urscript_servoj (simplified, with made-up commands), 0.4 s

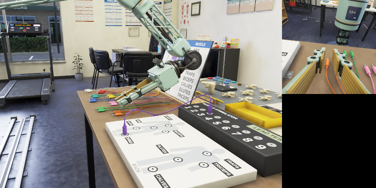R joints 13 76 61 -10 106 -8, 700 -215 845, -89 3 -46, 4 100 0, 24. Torso joints 164. Base. Camera 454 -1122 1117, 33 91 -25, 94 -34 0
servoj([0.2276, 1.3189, 1.0654, -0.1797, 1.8416, -0.1333])
rq_move(221)
set_torso([0.164])
set_base([0.000, 0.000, 0.0000])

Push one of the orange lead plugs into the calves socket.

servoj([0.2302, 1.3616, 1.0304, -0.1710, 1.8339, -0.1337])
rq_move(225)
set_base([0.000, 0.000, -0.0001])
